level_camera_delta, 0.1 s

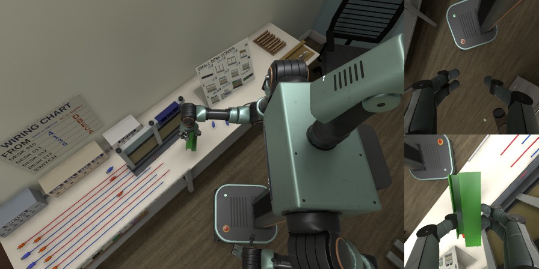R -66 1090 520, -3 100 0, -100 -3 4, 27, tips 0 -22 145, 12 22 146, -12 22 146. L 187 1136 -34, 6 100 4, 92 -4 -39, 44, tips 0 31 145, 12 -30 147, -12 -30 147. Base. Camera 1271, 0 90 44, 100 0 0

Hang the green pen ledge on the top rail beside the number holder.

R469482483500511500486t500516494i500488496m500488496 L500500501500500500501t500500500i500500500m500500500 B500500500
